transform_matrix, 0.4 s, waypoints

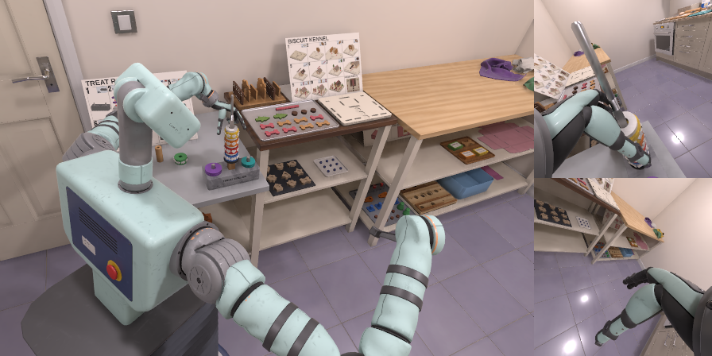R 430 -499 268, 0 0 -100, 100 0 0, 81, tips 13 -10 103, 18 89 104, 3 90 105. L 577 200 235, -20 -43 -88, -91 42 0, 61, tips 13 10 103, 13 -89 103, 5 -37 62. Base. Camera -212 -526 942, 62 43 -65, 62 -78 8
right matrix: 0.000 1.000 -0.001 0.430 1.000 0.000 0.002 -0.499 0.002 -0.001 -1.000 0.268; gripper: 0.081; thumb: 0.013 -0.010 0.103; index: 0.018 0.089 0.104; middle: 0.003 0.090 0.105
left matrix: -0.371 -0.908 -0.196 0.577 -0.800 0.419 -0.429 0.200 0.471 -0.002 -0.882 0.235; gripper: 0.061; thumb: 0.013 0.010 0.103; index: 0.013 -0.089 0.103; middle: 0.005 -0.037 0.062
base: 0.000 0.000 0.000

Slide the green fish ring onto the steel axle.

right matrix: 0.001 1.000 -0.001 0.430 1.000 -0.001 0.001 -0.498 0.001 -0.001 -1.000 0.268
left matrix: -0.371 -0.908 -0.196 0.587 -0.800 0.419 -0.429 0.228 0.472 -0.002 -0.882 0.245; gripper: 0.046; thumb: 0.013 0.003 0.105; index: 0.013 -0.076 0.106
